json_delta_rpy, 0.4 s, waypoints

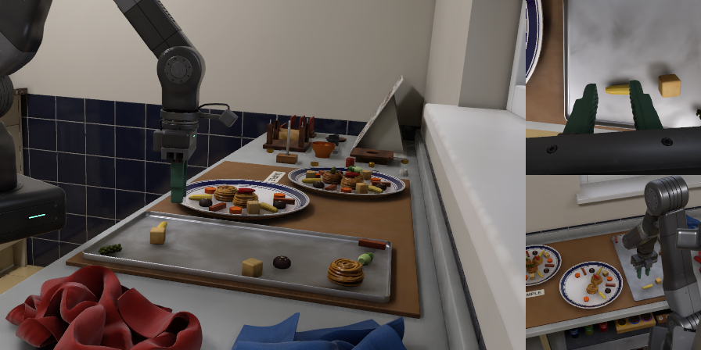R 414 194 83, -1 1 -100, 60 -80 -1, 32. Base. Camera 1138 -518 356, -59 78 -22, 79 61 6

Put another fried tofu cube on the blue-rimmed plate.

{"arm": {"position": {"x": 24.3, "y": -71.5, "z": -12.3}, "rotation": {"roll": -0.4, "pitch": -0.4, "yaw": 0.8}}, "base": {"forward": 0.1, "left": 0.0, "turn_left": 0.0}}
